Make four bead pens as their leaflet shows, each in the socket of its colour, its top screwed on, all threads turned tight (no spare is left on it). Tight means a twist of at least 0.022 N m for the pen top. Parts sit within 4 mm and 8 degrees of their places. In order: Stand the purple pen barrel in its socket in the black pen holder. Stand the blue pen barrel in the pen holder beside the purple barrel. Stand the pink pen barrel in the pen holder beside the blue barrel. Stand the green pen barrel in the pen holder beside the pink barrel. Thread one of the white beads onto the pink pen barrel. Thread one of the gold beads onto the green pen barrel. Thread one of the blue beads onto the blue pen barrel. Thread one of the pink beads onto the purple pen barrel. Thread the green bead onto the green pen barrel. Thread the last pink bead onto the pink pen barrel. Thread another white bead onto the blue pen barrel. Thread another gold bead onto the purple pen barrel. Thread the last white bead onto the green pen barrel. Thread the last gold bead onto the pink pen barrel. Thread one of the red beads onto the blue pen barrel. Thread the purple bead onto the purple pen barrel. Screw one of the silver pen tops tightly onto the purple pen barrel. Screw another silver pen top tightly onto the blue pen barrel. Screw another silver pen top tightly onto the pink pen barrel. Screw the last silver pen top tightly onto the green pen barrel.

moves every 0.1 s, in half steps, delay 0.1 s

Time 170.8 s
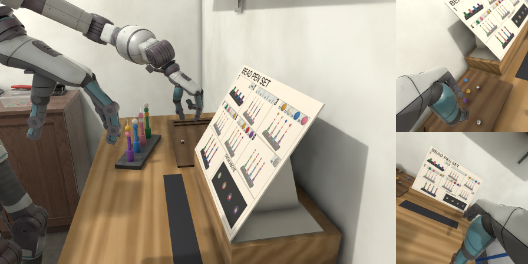C522 R446549373501600500600499499119t521486652i530630654m506630655e341475289 L497594512498600500404499528018t521469653i523415655m509446593e392519600

L586550470501488496500e554536430
L580554473501490496500
L556554481501492496500
L528554490
L511534498
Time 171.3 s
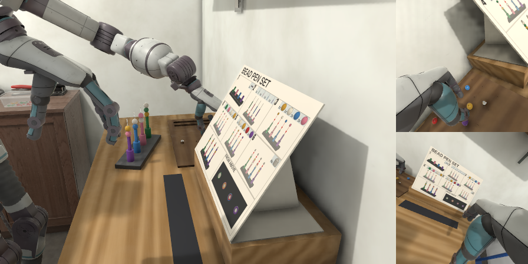C522 R446549372500600500600500499119t521486652i530630654m506630655e341475289 L513607506499600500402499521018t521469653i523415655m509446593e402527585

L502512500
hold
hold
L500516500
L500530500
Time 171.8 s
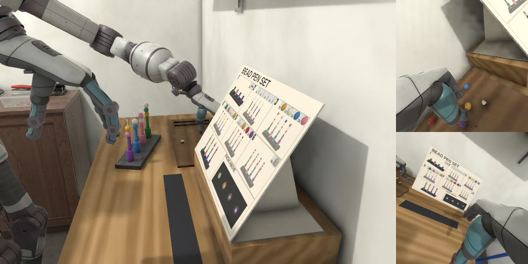C522 R446549373501600500600499499119t521486652i530630654m506630655e341475289 L514609506500600500402500520018t521469653i523415655m509446593e402528584

L498536500502500502500
L498528500
L498516498500500500500
hold
hold
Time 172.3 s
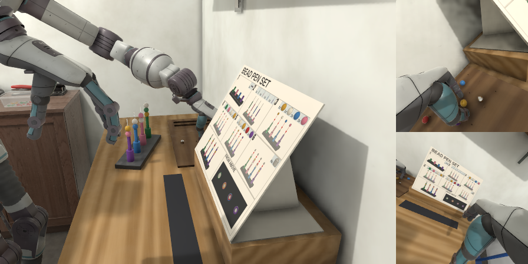C522 R446549373501600500600499499119t521486652i530630654m506630655e341475289 L513615505499600500402499520018t521469653i523415655m509446593e402531582

hold
Lt500498500i500503500
Lt500495500i501506500
Li501506500
Lt500496500i501507500
Lt500496500i501506500
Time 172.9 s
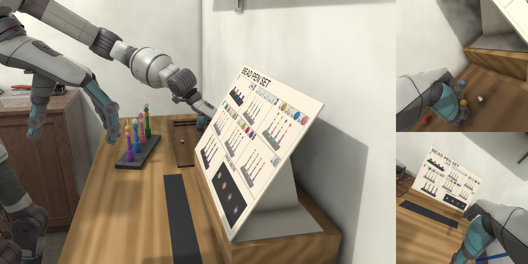C522 R446549373501600500600499499119t521486652i530630654m506630655e341475289 L514615505500600500402500520010t522464653i523421655m509446593e402531582

Lt500496500i501507500
Lt500496500i501507499
Lt500496500i501507499
Lt500498499i500504499
Lt500495498i501507498m500500497
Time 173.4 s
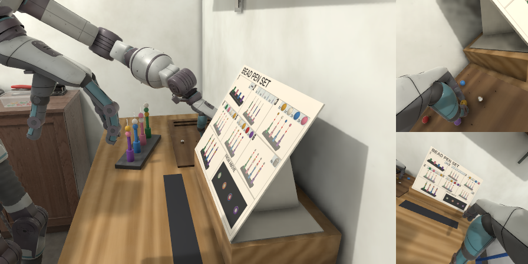C522 R446549373501600500600499499119t521486652i530630654m506630655e341475289 L513615505500600500402500520005t522461654i524426656m509446593e402531582

Lt500494498m500501496
Lt500493498i501507498m500500496
Lm500500496
hold
Lt501494499m500500496
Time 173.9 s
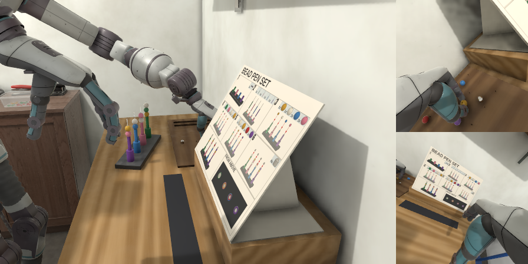C522 R446549373501600500600499499119t521486652i530630654m506630655e341475289 L513615505500600500402500520004t521461653i524427655m509446587e402531582

L500496500
L500474500m500500496
L496446501e502474523
L473430502500504500500m500499497e492464539
L444434505500508500500
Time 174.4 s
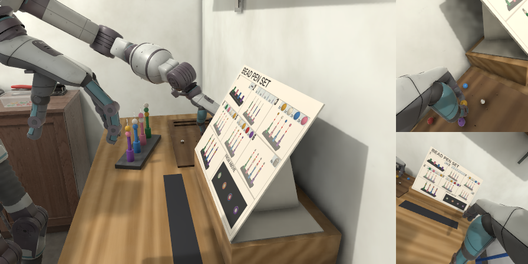C522 R446549373501600500600499499119t521486652i530630654m506630655e341475289 L511606506500600500402500521004t521461653i524427655m509445582e401526587

L422438505500510500500
L410444505500510502500
L406450507499510504500
L408452507500512502500e454462557
L408452507500512502500
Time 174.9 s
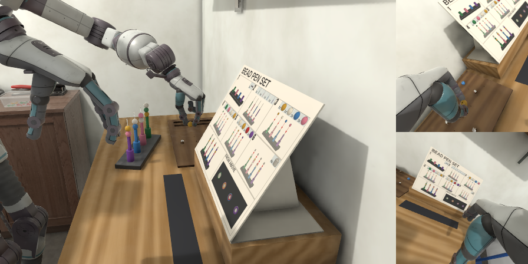C522 R446549373501600500600499499119t521486652i530630654m506630655e341475289 L489591508501600501405500530005t521461653i524427655m509445581e389519602

L406450505500512502500
L406452505499512504500
L406450507499512504500
L408450507500512502500
L408452507500512502500e450452543
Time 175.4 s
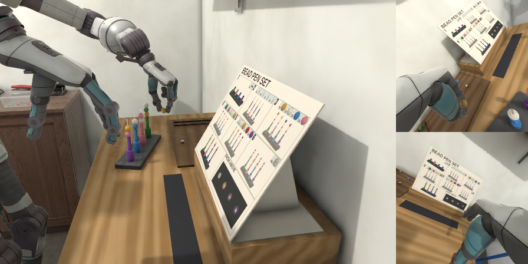C522 R446549373501600500600499499119t521486652i530630654m506630655e341475289 L465578509501600501408500540005t521461653i524427655m509445581e376509615

L410456505500512502500e453450539
L418462505500510502500
L445492503499506504500
L473518502
L494522501
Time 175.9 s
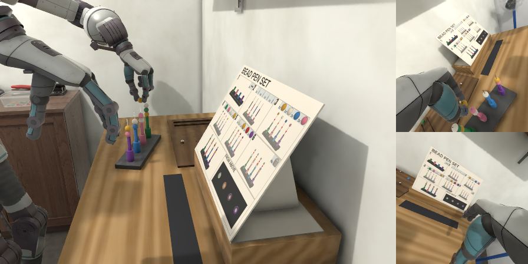C522 R446549373501600500600499499119t521486652i530630654m506630655e341475289 L448573510500600500411500546005t521461653i524427655m509445581e366501621

hold
hold
hold
L498504500498502500500
L498510500
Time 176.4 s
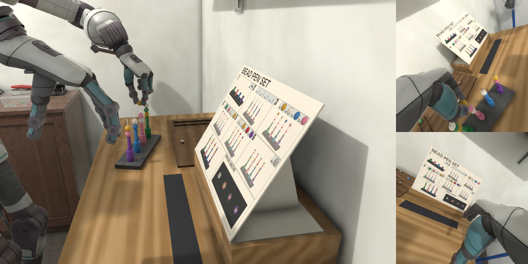C522 R446549373501600500600499499119t521486652i530630654m506630655e341475289 L448574510499600500412500547005t521461653i524427655m509445581e366502621

L500514500
L500512500t502493498
hold
hold
L500500500
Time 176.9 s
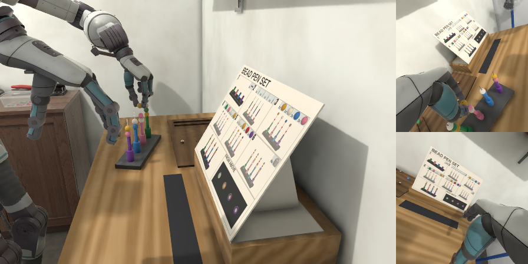C522 R446549373501600500600499499119t521486652i530630654m506630655e341475289 L448576510499600499412500547004t522461653i524427655m509445581e366502621

hold
L500504500
L500518500
L500532500
L500526500
L500510500
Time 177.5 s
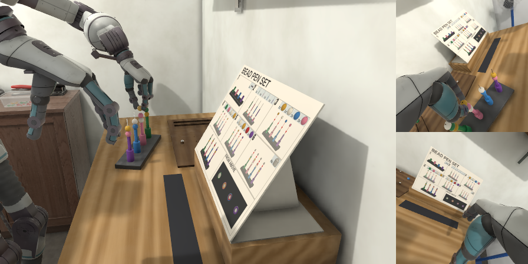C522 R446549373501600500600499499119t521486652i530630654m506630655e341475289 L447581510499600499412500547004t522461653i524427655m509445581e366504621

hold
hold
L500500500500502500500t501495499i501505499
Lt500498500i500502500
L502500500500498500500t500501500i500500499
L500500500500496500500i500500499
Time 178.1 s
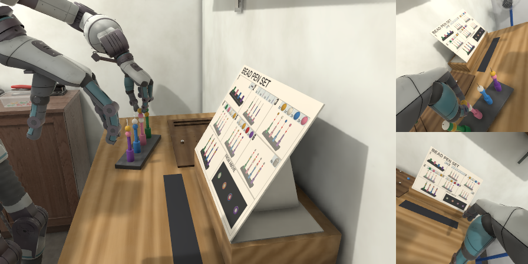C522 R446549373501600500600499499119t521486652i530630654m506630655e341475289 L448581510500600499412500548005t522461653i524426656m509445581e366504621

Lt500501500i500499500
L500500500500502500500i500499500
Lt500503500i499497500
Lt500506500i499492500m500500502
Lt500507500i499490500m500499505
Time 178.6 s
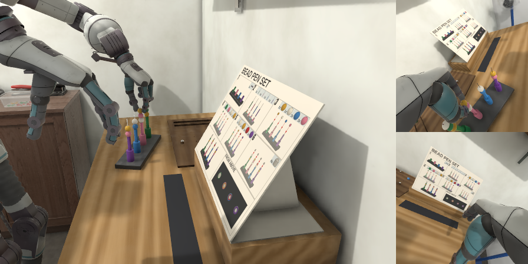C522 R446549373501600500600499499119t521486652i530630654m506630655e341475289 L448581510499600499412500547010t522464653i524424655m509445581e366504621

Li499493500m500501508
Lt500501500m500500505
L500494500m500500503
L500470500m500500503
L504446503500498500500m500500503
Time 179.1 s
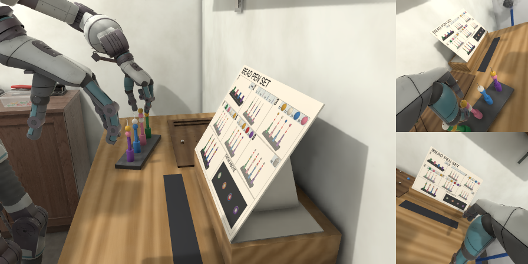C522 R446549373501600500600499499119t521486652i530630654m506630655e341475289 L448580510499600499412500547019t522469653i522415655m509445588e366504621

L531448509498488500500
L560468516496476501500m500500502
L584502522495466503500e535516482
L595530526493462503500m500501502
L601542527494460501500
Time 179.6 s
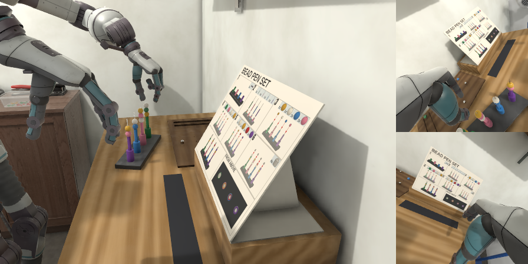C522 R446549373501600500600499499119t521486652i530630654m506630655e341475289 L461573514498600496405500530018t522469653i522415655m509445592e372505618

L601544527494460501500
L599542526494460499500
L599544526494460497500e541542460
L599544526494460497500e542540456
L599544526494460497500e542542452
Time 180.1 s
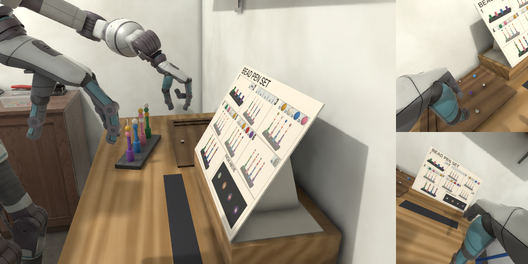C522 R446549373501600500600499499119t521486652i530630654m506630655e341475289 L487585521499599489400499494018t522469653i522415655m509446593e383516608

L601542529494460497500e543544448
L599546528495460495500e544544444
L599542526495458493500e547542439
L599540526497458493500e548538433
L595546526497460495500e548538429
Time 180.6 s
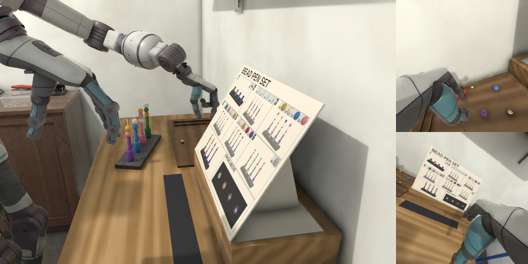C522 R446549373501600500600499499119t521486652i530630654m506630655e341475289 L513595527505599484409498459018t522469653i522415655m509446593e395526593

L589548523497464493500e547534427
L564552517499472494500e534530441
L537552508501484496500
L512536504
L502512502501498496500
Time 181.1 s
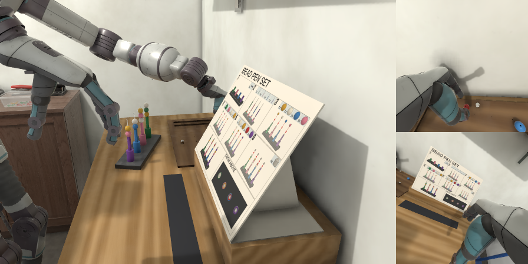C522 R446549373500600500600500499119t521486652i530630654m506630655e341475289 L530608532511598483421498439018t522469653i522415655m509446593e403533579

L500500502
hold
L500506498
L500516500
L500532502502500500500
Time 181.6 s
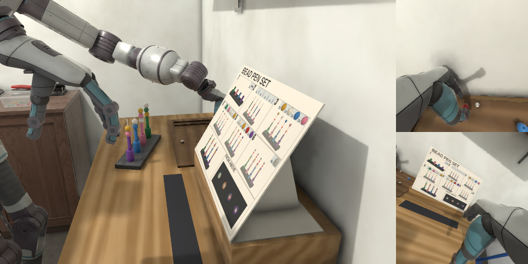C522 R446549373501600500600499499119t521486652i530630654m506630655e341475289 L531609532513598483421500439018t522469653i522415655m509446593e402534579

L500536502
L500528500
L500516500
hold
hold
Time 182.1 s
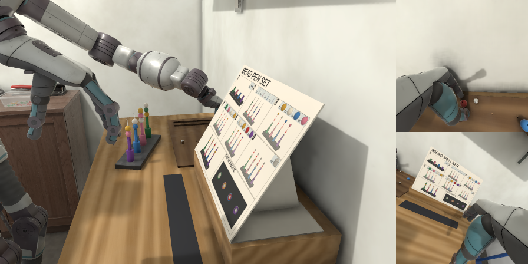C522 R446549373501600500600499499119t521486652i530630654m506630655e341475289 L531615532512598484421500438018t522469653i522415655m509446593e402536577

hold
Lt500499500i501503500
Lt500495500i501507500
hold
Lt500495500i501506500
Lt500495500i501506500
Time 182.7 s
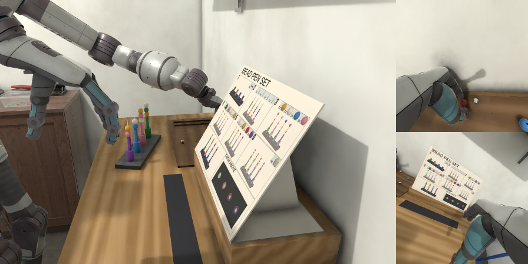C522 R446549373501600500600499499119t521486652i530630654m506630655e341475289 L530615532512598484421500438012t522466653i524421655m509446593e402536577

Lt500495500i501506500
Lt499494500i500506500
Lt500493500
Lt500495498i500504498m500500499
Lt500492497i501507497m500500496
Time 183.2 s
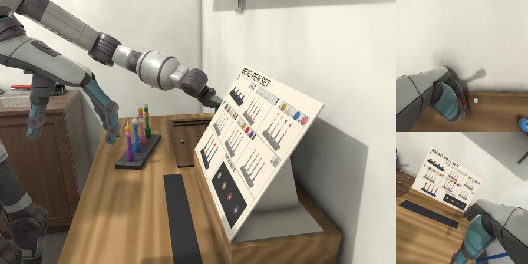C522 R446549373501600500600499499119t521486652i530630654m506630655e341475289 L530615532512598484421500438006t522463655i524427656m509446593e402536577

hold
Lt500491498i501507498m500500496
Lm500500496
hold
Lm500500496
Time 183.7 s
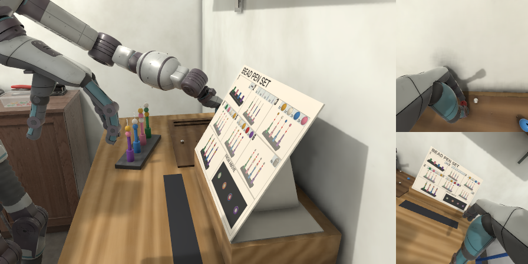C522 R446549373501600500600499499119t521486652i530630654m506630655e341475289 L530615532512598484421500438006t522463653i524428655m509446587e402536577

L500500500
L500476500m500500496
L494448497500502500500e498478524
L472430487500512500500e484470546
L441436476500522500500e468472560
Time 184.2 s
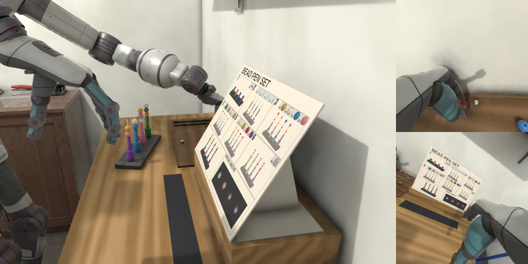C522 R446549373501600500600499499119t521486652i530630654m506630655e341475289 L530608531513598484420500439005t521462653i524428655m509446582e401532582

L419452464500530502500m500499499e455476564
L413458459500534502500e453474563
L410462459498536502500e454472559
L408466458498538502500e456470558
L409462459498538502500
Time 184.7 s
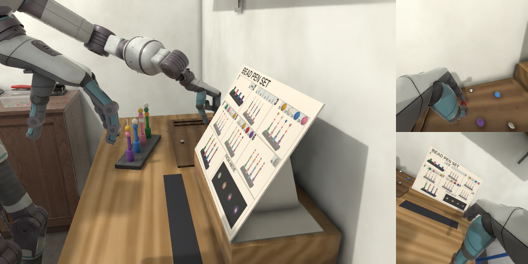C522 R446549373501600500600499499119t521486652i530630654m506630655e341475289 L508596522508598481407501464006t521462653i524428655m509445581e389526598

L408464458499538504500
L410462457499536504500
L410462457497536504500
L408464456497538504500e469462538
L408462456498538502500e474460536
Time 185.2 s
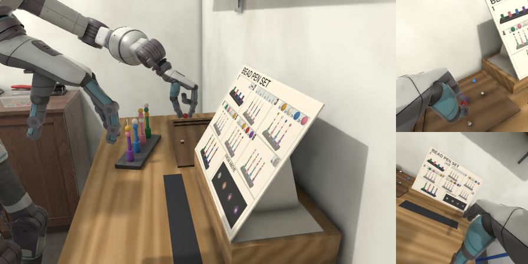C522 R446549373501600500600499499119t521486652i530630654m506630655e341475289 L484586511501598480400500496006t521462653i524428655m509445581e380518608

L410460457498536502500e477462531
L408464458499536504500
L410460457500538502500
L410464457498538502500
L412466457497536504500
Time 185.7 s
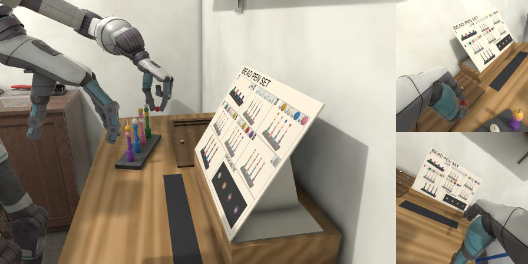C522 R446549373501600500600499499119t521486652i530630654m506630655e341475289 L460576500495598481404501529006t521462653i524428655m509445581e374510615

L421472463499532504500
L448498473500522502500
L474520488
L492522497497504504500
hold
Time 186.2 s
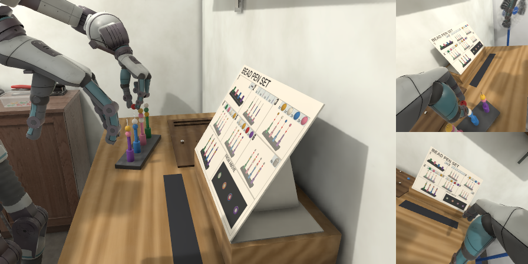C522 R446549373501600500600499499119t521486652i530630654m506630655e341475289 L445574493491598482411500546006t521462653i524428655m509445581e372509617

L502500500
hold
hold
L500504500
L500510502
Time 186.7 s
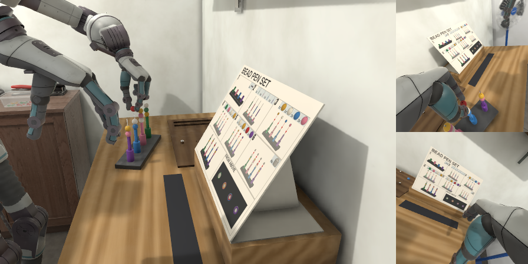C522 R446549373501600500600499499119t521486652i530630654m506630655e341475289 L446574493490598481412500547006t521462653i524428655m509445581e372509617

L500512502500500498500
L500510502
L500506500
hold
hold
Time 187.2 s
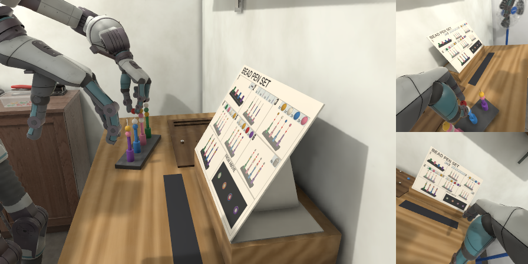C522 R446549373501600500600499499119t521486652i530630654m506630655e341475289 L446577493490598481412500547006t521462653i524428655m509445581e371510616

hold
L500520500e502502498
L500534500
L500528500
hold
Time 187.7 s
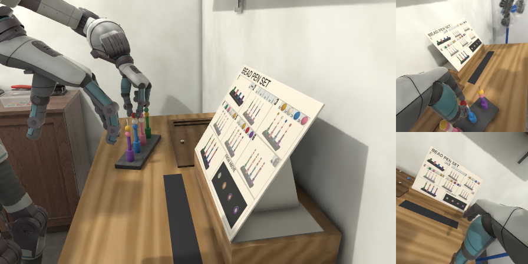C522 R446549373501600500600499499119t521486652i530630654m506630655e341475289 L446581493490598481412500547006t521462653i524428655m509445581e372511616

hold
L498500500
hold
hold
Lt500496499i500504499
Lt500501500i500501500
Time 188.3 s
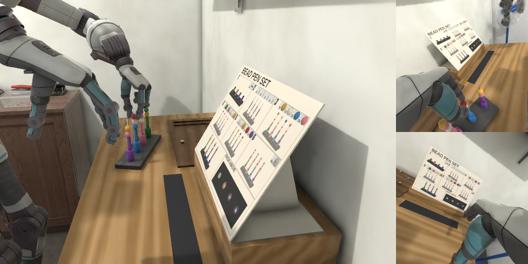C522 R446549373501600500600499499119t521486652i530630654m506630655e341475289 L445581493490598481412500547006t521462653i524428655m509445581e371511616

Li500499500
L500500500502498500500
Lt500501500i500499500
L500500500500500500500i500499500
Lt500505500i499495500m500500501
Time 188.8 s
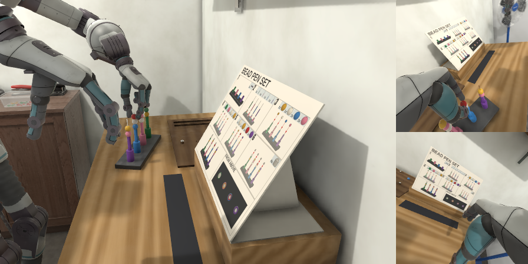C522 R446549373501600500600499499119t521486652i530630654m506630655e341475289 L446581493491598482411500546009t521464653i524426655m509445581e372511616

Lt500507500i498490500m500501506
Lt500505500i499491500m500500505
Lt500501500m500499505
Lt500498500m499499504
L500496500
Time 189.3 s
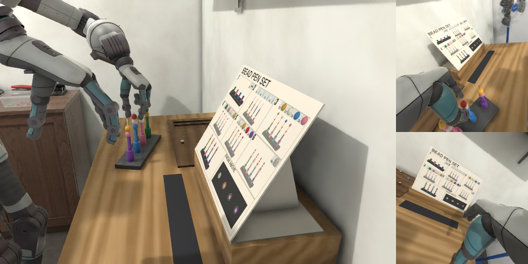C522 R446549373501600500600499499119t521486652i530630654m506630655e341475289 L446581493490598482411500546019t521470654i523416655m509445587e372511616

L500472500m500500503
L504448501
L525448508502496500500m500500502
L548468516504490499500m500500502
L569504522507486497500
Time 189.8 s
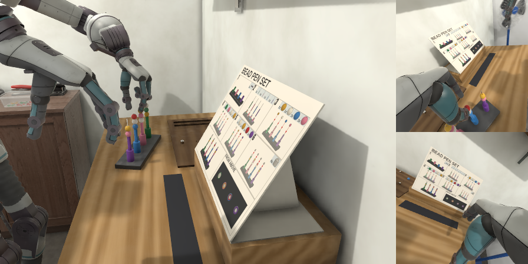C522 R446549373501600500600499499119t521486652i530630654m506630655e341475289 L449573495491598483410500544018t521468654i523415655m509445591e374508616

L581532525507484497500m500501501e528518480
L585548528509482497500m500501501e531522475
L586548530509480495500e531526473
L586550530509480495500
L584552530509482497500
